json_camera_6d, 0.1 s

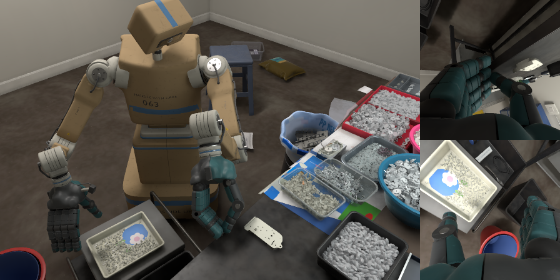R -449 308 1158, 23 92 31, -24 37 -90, 156, tips 0 -96 181, 43 93 184, 14 93 184, -14 93 184, -43 93 184. L 30 221 861, 16 98 -8, 97 -17 -17, 0, tips 0 12 180, 43 -8 183, 14 -8 183, -14 -8 183, -43 -8 183. Camera 1457, 0 -78 -63
{"right": {"position": [-0.449, 0.308, 1.158], "rotation": [0.941, -0.132, -0.310, -0.244, 0.368, -0.897], "gripper": 0.156, "thumb": [0.000, -0.096, 0.181], "index": [0.043, 0.093, 0.184], "middle": [0.014, 0.093, 0.184], "ring": [-0.014, 0.093, 0.184], "little": [-0.043, 0.093, 0.184]}, "left": {"position": [0.030, 0.221, 0.861], "rotation": [0.184, 0.047, 0.982, 0.971, -0.168, -0.173], "gripper": 0.000, "thumb": [0.000, 0.012, 0.180], "index": [0.043, -0.008, 0.183], "middle": [0.014, -0.008, 0.183], "ring": [-0.014, -0.008, 0.183], "little": [-0.043, -0.008, 0.183]}}

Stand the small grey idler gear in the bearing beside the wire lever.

{"right": {"position": [-0.449, 0.308, 1.158], "rotation": [0.941, -0.132, -0.310, -0.244, 0.369, -0.897], "gripper": 0.156, "thumb": [0.000, -0.096, 0.181], "index": [0.043, 0.093, 0.184], "middle": [0.014, 0.093, 0.184], "ring": [-0.014, 0.093, 0.184], "little": [-0.043, 0.093, 0.184]}, "left": {"position": [0.031, 0.220, 0.860], "rotation": [0.183, 0.046, 0.982, 0.971, -0.167, -0.173], "gripper": 0.000, "thumb": [0.000, 0.010, 0.180], "index": [0.043, -0.007, 0.183], "middle": [0.014, -0.006, 0.182], "ring": [-0.014, -0.007, 0.183], "little": [-0.043, -0.007, 0.183]}}
